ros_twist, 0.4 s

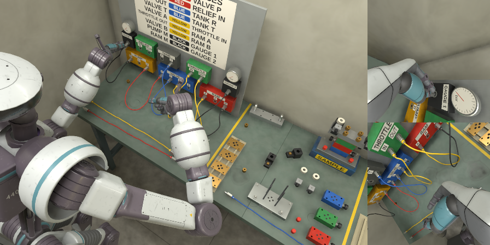R 592 -65 1026, -6 93 -35, 39 -30 -87, 16, tips 21 33 153, 23 83 155, 8 54 93. L 828 345 1026, 97 -15 -20, 0 -79 61, 0, tips 18 -57 150, 34 -58 153, 9 -74 154. Base. Camera -68 -651 2067, 50 32 -80, 56 -83 2

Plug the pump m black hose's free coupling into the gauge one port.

right_twist: {linear: {x: 0.000, y: 0.000, z: 0.000}, angular: {x: 0.00, y: 0.00, z: 0.00}}
right_gripper: {position: 0.016}
right_thumb: {thumb_x: 0.000, thumb_y: 0.000, thumb_z: 0.000}
right_index: {index_x: 0.000, index_y: 0.000, index_z: 0.000}
right_middle: {middle_x: 0.000, middle_y: 0.000, middle_z: 0.000}
left_twist: {linear: {x: 0.016, y: -0.009, z: -0.010}, angular: {x: 0.00, y: 0.00, z: 0.00}}
left_gripper: {position: 0.017}
left_thumb: {thumb_x: -0.006, thumb_y: 0.079, thumb_z: 0.018}
left_index: {index_x: 0.013, index_y: -0.068, index_z: 0.011}
left_middle: {middle_x: 0.002, middle_y: -0.044, middle_z: 0.009}
cmd_vel: {linear: {x: -0.001, y: 0.000}, angular: {z: 0.002}}
